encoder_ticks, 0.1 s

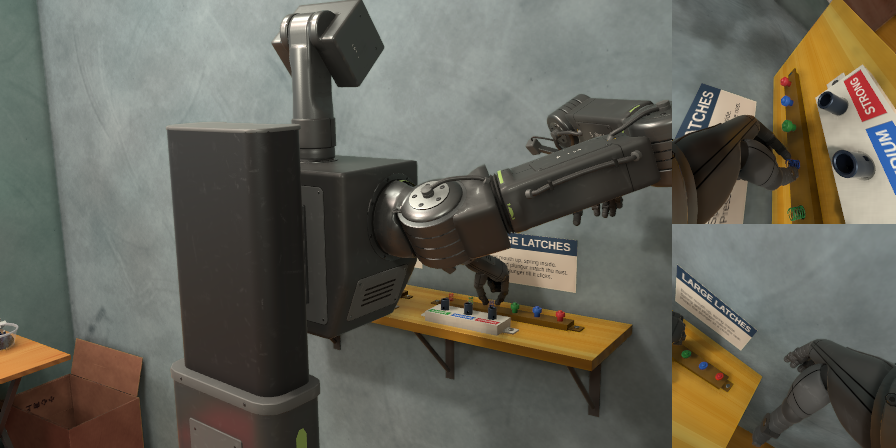R joints 124 55 -111 112 -101 69 -120, 535 -216 237, 0 0 -100, 100 0 0, 81, tips 13 -10 103, 18 89 104, 3 90 105, -11 90 102, -24 88 86. L joints 92 23 -111 96 50 -43 32, 571 2 29, 29 19 -94, -55 83 0, 4, tips 12 -28 104, 13 -51 105, 5 -37 62, -8 -34 56, -18 -33 50. Torso joints 629. Camera -734 -759 504, 72 66 -20, 67 -74 -3
3456,2676,787,3327,896,2835,679,81,13,-10,103,18,89,104,3,90,105,-11,90,102,-24,88,86,3090,2315,785,3137,2618,1564,2413,4,12,-28,104,13,-51,105,5,-37,62,-8,-34,56,-18,-33,50,629

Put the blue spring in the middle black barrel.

3456,2676,787,3327,896,2835,679,81,13,-10,103,18,89,104,3,90,105,-11,90,102,-24,88,86,3084,2315,785,3136,2610,1565,2416,0,12,-32,104,13,-46,105,5,-37,61,-8,-34,55,-18,-33,50,629
